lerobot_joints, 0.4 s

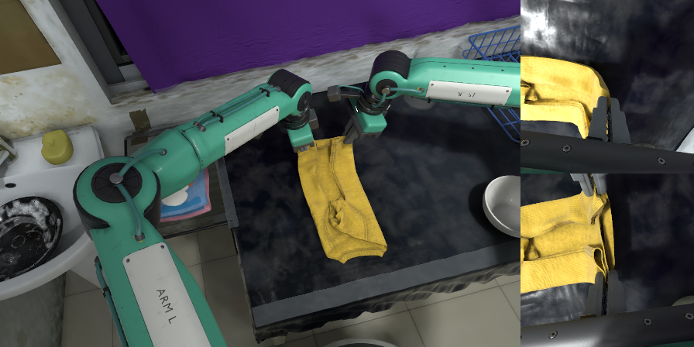R joints 90 30 -97 86 -86 69 -32, 668 -95 846, 8 22 -97, 100 -6 7, 4. L joints 96 18 -108 78 103 -64 -37, 679 18 846, 6 -21 -98, 100 -5 8, 3. Torso joints 541. Base. Camera 205 209 1536, 52 -9 -85, -25 -97 -6
{"right_j1.pos": 90.0, "right_j2.pos": 30.2, "right_j3.pos": -97.3, "right_j4.pos": 86.4, "right_j5.pos": -86.4, "right_j6.pos": 69.4, "right_j7.pos": -31.8, "right_grip.pos": 3, "left_j1.pos": 96.5, "left_j2.pos": 18.2, "left_j3.pos": -107.7, "left_j4.pos": 78.4, "left_j5.pos": 102.8, "left_j6.pos": -63.8, "left_j7.pos": -36.6, "left_grip.pos": 3, "t1.pos": 541.2, "forward.pos": 0.0, "left.pos": 0.0, "turn_left.pos": 0.0}

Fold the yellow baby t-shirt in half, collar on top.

{"right_j1.pos": 93.1, "right_j2.pos": 33.3, "right_j3.pos": -99.0, "right_j4.pos": 95.7, "right_j5.pos": -89.7, "right_j6.pos": 67.4, "right_j7.pos": -25.1, "right_grip.pos": 2, "left_j1.pos": 100.3, "left_j2.pos": 21.4, "left_j3.pos": -109.4, "left_j4.pos": 88.4, "left_j5.pos": 99.2, "left_j6.pos": -60.7, "left_j7.pos": -29.9, "left_grip.pos": 1, "t1.pos": 542.2, "forward.pos": 0.1, "left.pos": 0.0, "turn_left.pos": 0.0}
